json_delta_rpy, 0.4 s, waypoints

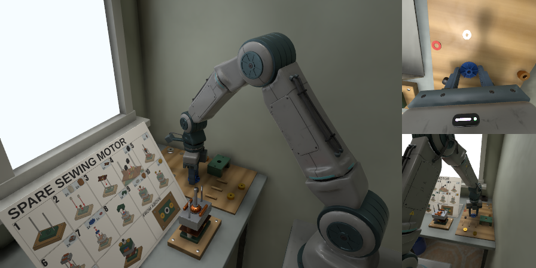R 527 -182 20, 0 0 -100, 23 -97 0, 43. Base. Camera 173 511 626, 37 -79 -48, -90 -43 1

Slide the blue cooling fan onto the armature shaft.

{"arm": {"position": {"x": -8.7, "y": 18.0, "z": 30.0}, "rotation": {"roll": 0.2, "pitch": 0.1, "yaw": -0.3}, "grip": 0.30}}
